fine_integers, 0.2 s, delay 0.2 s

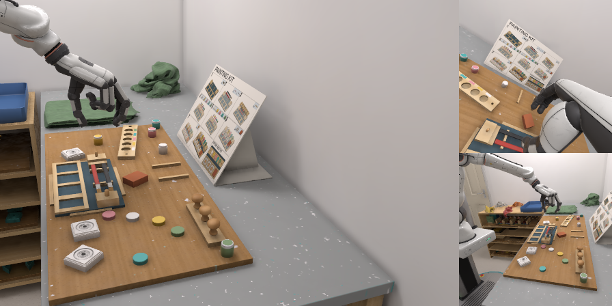R 580 393 994, 4 1 -100, 100 6 4, 68, tips 21 22 176, 34 111 178, 9 111 178, -14 57 94, -31 56 85. Base. Camera 755 -821 1416, 14 91 -40, 99 -14 4
57957,39343,99408,21340,22670,521,6788,2096,2185,17639,3387,11078,17822,898,11127,17811,-1398,5735,9396,-3060,5570,8484,0,0,0

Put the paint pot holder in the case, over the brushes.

60410,43487,99474,22008,22366,66,6792,2132,2259,17640,3383,11064,17818,893,11064,17804,-1399,5734,9410,-3028,5566,8446,0,0,0
